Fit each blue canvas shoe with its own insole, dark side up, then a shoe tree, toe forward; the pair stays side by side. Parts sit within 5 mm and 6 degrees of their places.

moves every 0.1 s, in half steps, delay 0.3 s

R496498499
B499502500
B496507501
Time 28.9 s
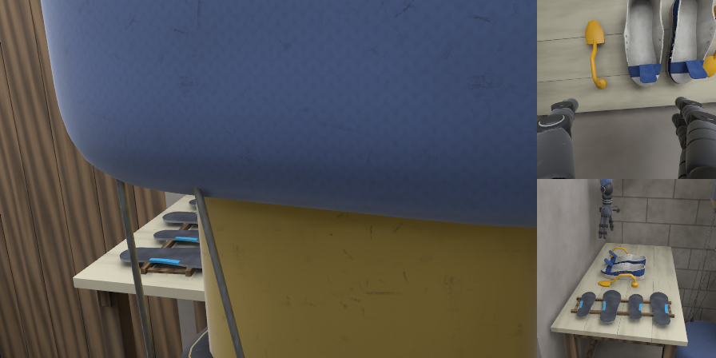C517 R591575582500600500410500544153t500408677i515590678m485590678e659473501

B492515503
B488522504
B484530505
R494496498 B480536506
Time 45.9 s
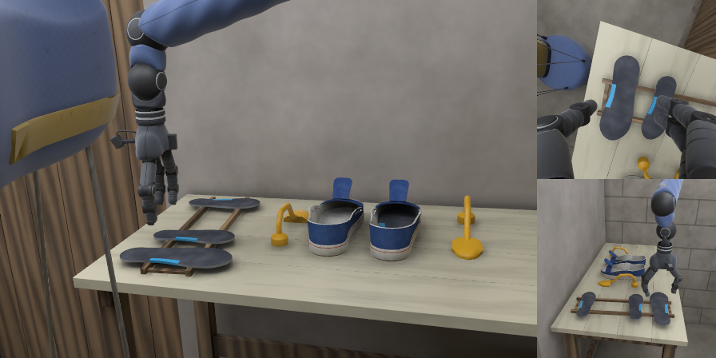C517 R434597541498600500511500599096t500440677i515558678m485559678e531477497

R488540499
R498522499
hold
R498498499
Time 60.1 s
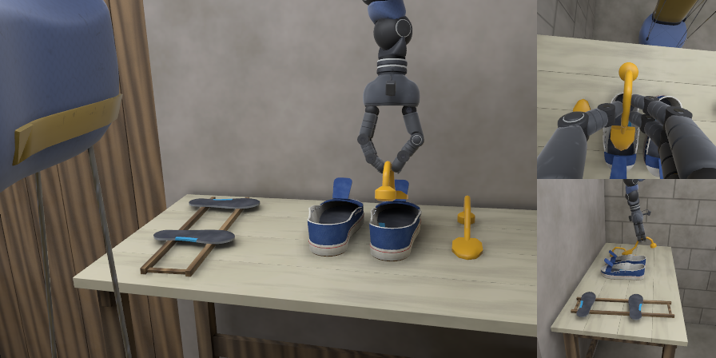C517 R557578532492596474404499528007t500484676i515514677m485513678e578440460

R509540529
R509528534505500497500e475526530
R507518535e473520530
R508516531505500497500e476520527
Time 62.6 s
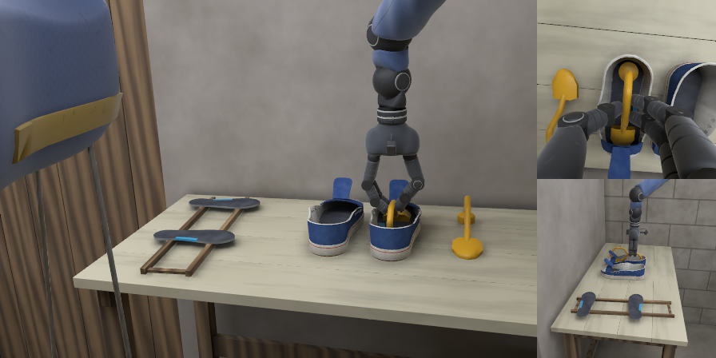C517 R562604545501600502404500528008t500484676i515514678m485514678e582455455

Rt500492500i500508500m500510500
Rt500487500i500514500m500515500
hold
R499498498t500494500
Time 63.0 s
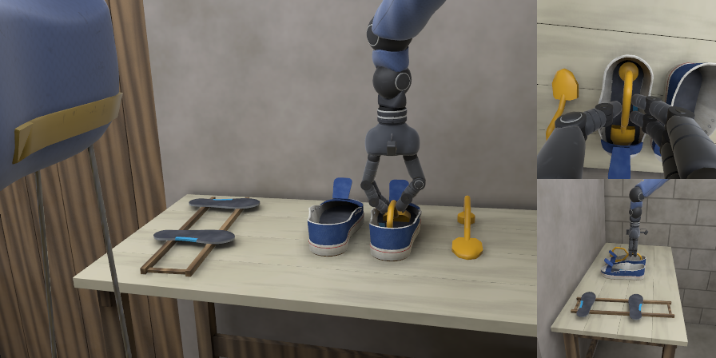C517 R562604545501600502404500528015t500480677i515517678m485517678e582455455

hold
hold
hold
R496496499
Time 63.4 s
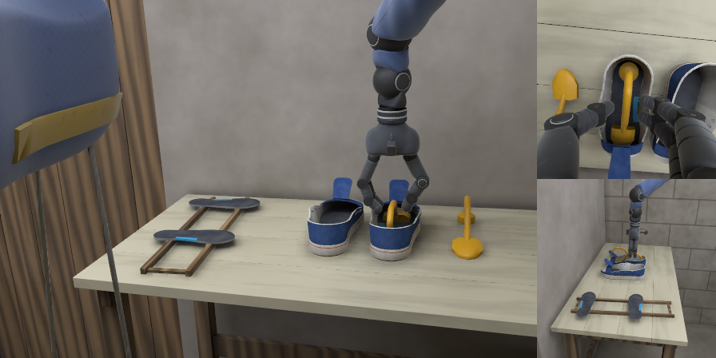C517 R562604545501600502404500528040t500468677i515530678m485531678e582455455

R496494499
R496486499
R498470499
R517456505e502480499
R550446514e502472501
R581454522499502502500
R602470530498502501500
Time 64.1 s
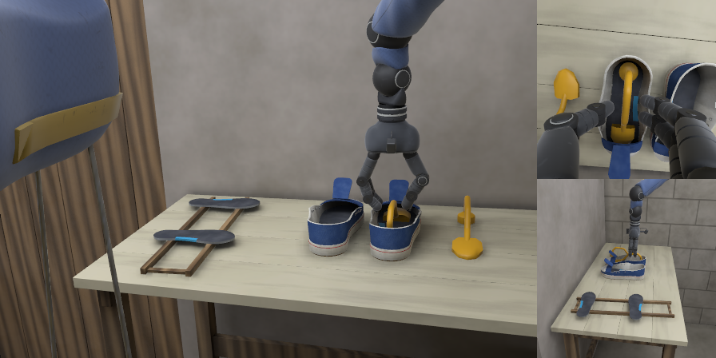C517 R562601545501600502404500528040t500468677i515531678m485531679e582453454

R611488533
R613494535498502499500e477538529
R606500531
R600504528499502498500
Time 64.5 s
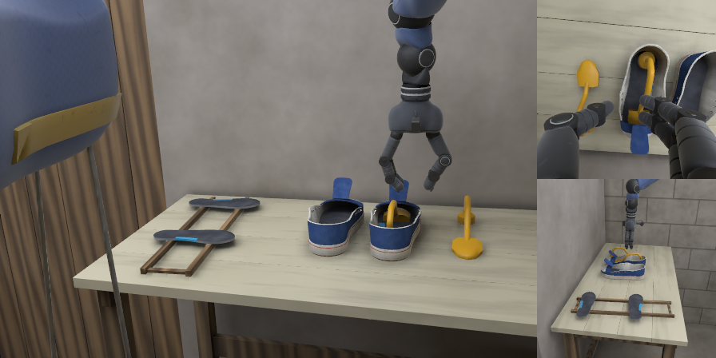C517 R577593549500600502404499529040t500468677i515531678m485531679e583449454

R579508522
R546518515
R519518505
hold
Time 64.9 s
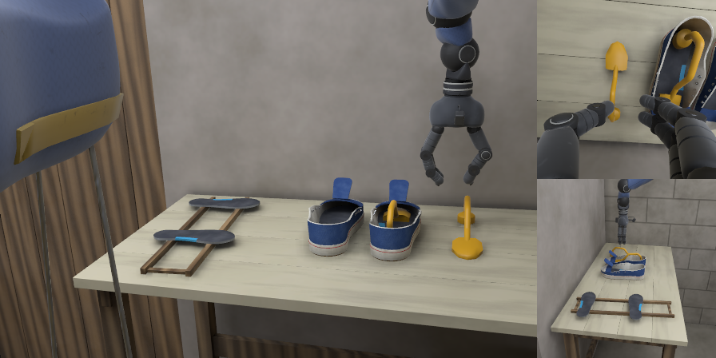C517 R601593556499600500405499530040t500468677i515531678m485531678e578455460

R499500496
hold
hold
R496496499
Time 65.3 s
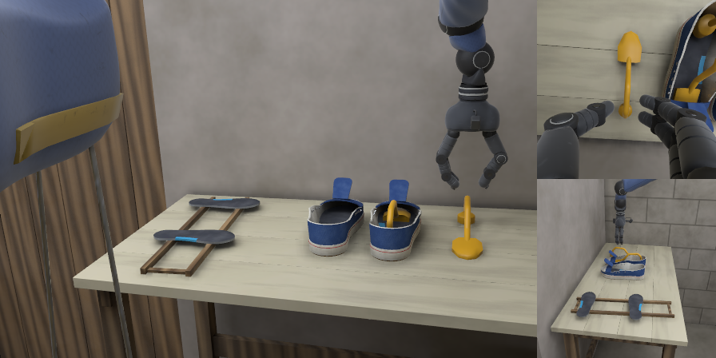C517 R608597558499600500405500530040t500468677i515531678m485531678e574459464

R496498499t500504500i500496500m500495499
R496508499500502500500t500505500m500494499
R496522499t500505500i500496500m500494500
R494538498t500505500i500496500m500495500
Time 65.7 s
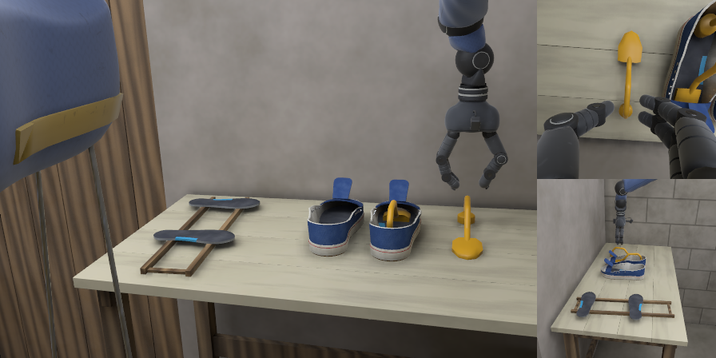C517 R608597558500600500405500530040t500468677i515531678m485531678e574460464

R494544498t500505500i500496500m500496500
R495542496t500505500i500496500m500495500
R499528498t500505500i500496500m500495500
R497514497t500505500i500496500m500495500
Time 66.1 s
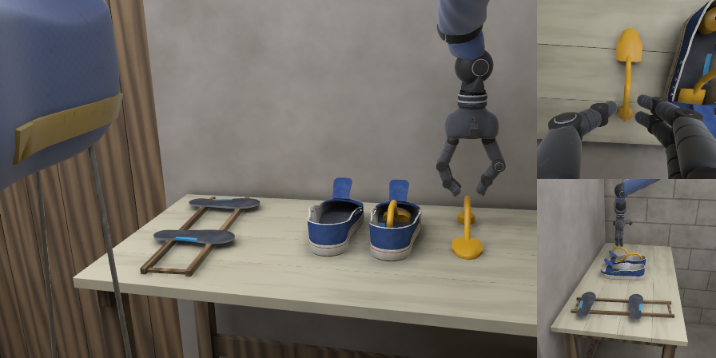C517 R608602559500600500405500531029t500474677i515526678m485525678e572464466

Rt500505500i500496500m500495500
Rt500505500i500496500m500495500
R497496497t500505500i500496500m500495500
Rt500501500i500496500m500499500
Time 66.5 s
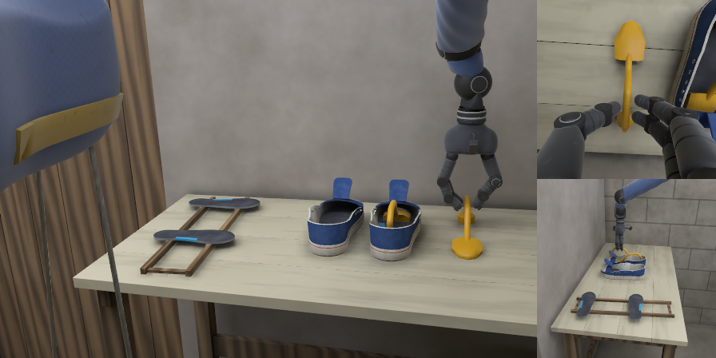C517 R607610559500600500405500531018t500480677i515521678m485519678e570469467

Rt500499500i500496501
Rt500504499i500499500m500496499
Rt500512495i500494497m500491497
Rt500519492i500489495m500486495
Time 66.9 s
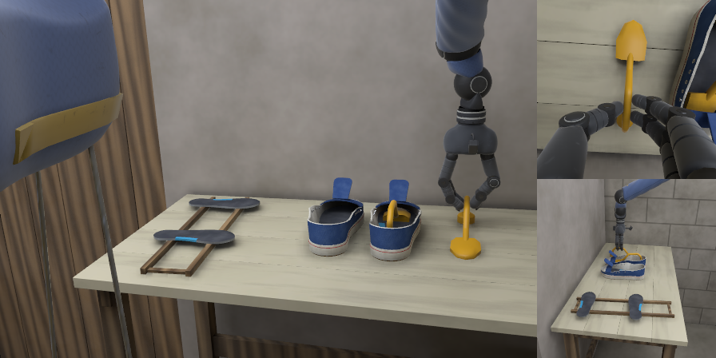C517 R607609559500600500405500531011t500483677i515517678m485516678e570469467

Rt500520491i500486494m500484494
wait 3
R497494495
hold
hold
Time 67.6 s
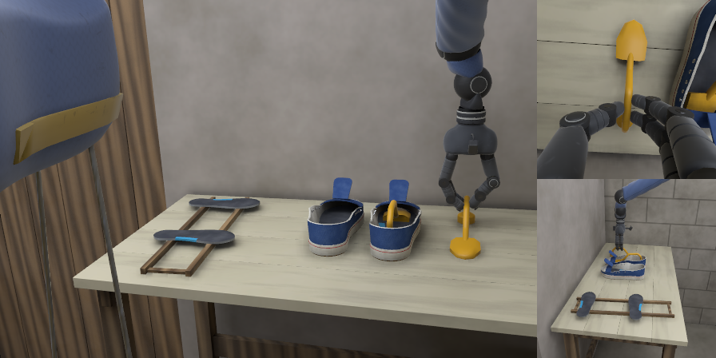C517 R607610559500600500405500531007t500486676i515516678m485515678e570469467

hold
R497478497
R494454498
R490422499500494500500
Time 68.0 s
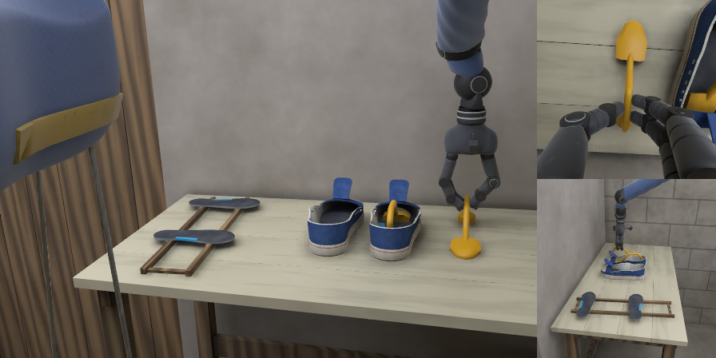C517 R607609558500600500405500531007t500486676i515516678m485515678e570469467

R482398497500486500500e517434492
R463382498502470499500e521414483
R442384499504454499500e523424475
R423404500504438501500e521446475
